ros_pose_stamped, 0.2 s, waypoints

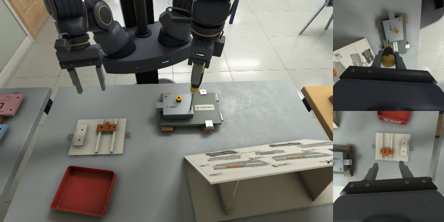R 430 -246 162, 38 -4 -93, -12 -99 0, 60. L 538 50 232, -1 -3 -100, -86 51 0, 33. Base. Camera 870 -126 582, -56 15 -82, 28 96 -2
right_pose: {position: {x: 0.4297, y: -0.2458, z: 0.1623}, orientation: {x: 0.980, y: -0.057, z: 0.193, w: 0.012}}
right_gripper: {position: 0.0604}
left_pose: {position: {x: 0.5377, y: 0.0502, z: 0.2321}, orientation: {x: 0.494, y: -0.869, z: 0.009, w: 0.012}}
left_gripper: {position: 0.0332}
base: {forward: 0.0000, left: 0.0000, turn_left: 0.000}

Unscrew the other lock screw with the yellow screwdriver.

right_pose: {position: {x: 0.4300, y: -0.2457, z: 0.1622}, orientation: {x: 0.980, y: -0.057, z: 0.193, w: 0.012}}
left_pose: {position: {x: 0.5364, y: 0.0497, z: 0.2294}, orientation: {x: 0.713, y: -0.701, z: 0.007, w: 0.009}}
left_gripper: {position: 0.0236}
base: {forward: 0.0001, left: -0.0002, turn_left: 0.000}
